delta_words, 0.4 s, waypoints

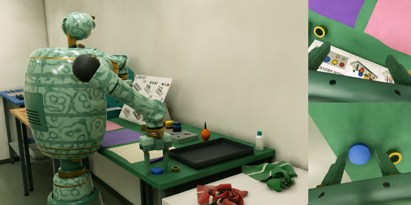R -15 464 1255, 0 100 0, 92 0 38, 59. L -185 333 1975, 1 100 0, -69 1 72, 110. Base. Camera 1336, -1 17 98, 100 5 0

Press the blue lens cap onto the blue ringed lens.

R down 9 L right 0 B500500500
